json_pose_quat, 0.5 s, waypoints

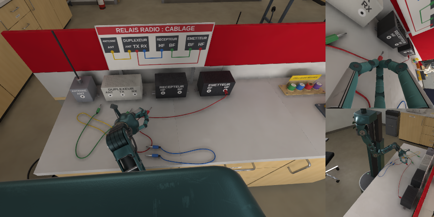R -20 500 66, 55 71 -45, 83 -37 42, 2, tips 0 -11 152, 5 3 150, -10 6 152. Base. Head 86 52. Camera 35 75 653, 4 61 -79, 100 -7 0
{"arm": {"position": [-0.020, 0.500, 0.066], "rotation": [0.110, -0.651, -0.550, -0.512], "gripper": 0.002, "thumb": [0.000, -0.011, 0.152], "index": [0.005, 0.003, 0.150], "middle": [-0.010, 0.006, 0.152]}, "base": [0.000, 0.000, 0.000], "head": [1.499, 0.909]}

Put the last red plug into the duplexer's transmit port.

{"arm": {"position": [-0.138, 0.559, 0.056], "rotation": [0.246, -0.464, -0.698, -0.487], "gripper": 0.000, "thumb": [0.000, -0.007, 0.150], "index": [0.003, 0.002, 0.149], "middle": [-0.005, 0.003, 0.149]}, "head": [1.496, 0.909]}
